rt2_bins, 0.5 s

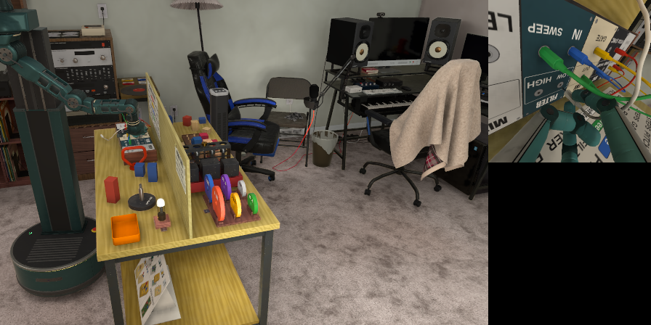R -6 534 920, -76 8 -65, -65 4 76, 20, tips 0 28 104, 11 6 154, -11 6 154. Base. Camera 2096 829 1792, -89 12 -45, 12 99 3

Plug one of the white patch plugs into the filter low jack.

0 127 128 118 129 126 128 247 128 128 128 128 128 128 128 128 128 128 128 128
